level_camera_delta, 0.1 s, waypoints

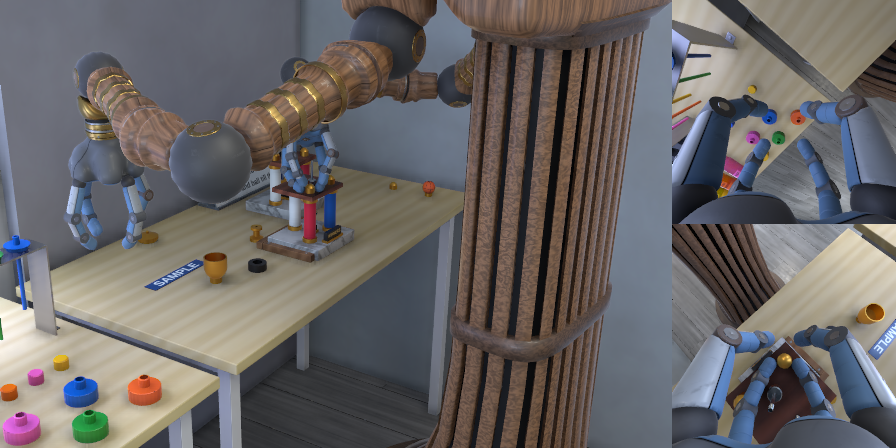R -48 689 1992, 15 79 -59, -82 43 38, 44, tips 0 -32 178, 32 0 179, 0 32 180, -31 0 180. L -391 606 1456, 0 100 0, 63 0 77, 69, tips 0 45 179, 44 0 179, 0 -44 179, -44 0 179. Base. Camera 874, 1 37 93, 100 -2 0

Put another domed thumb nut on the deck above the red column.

R500489500499500500501i500500500m500500500r498500500 L500500500501500501501t500501500i501500500m500499500r500500500 B499499500
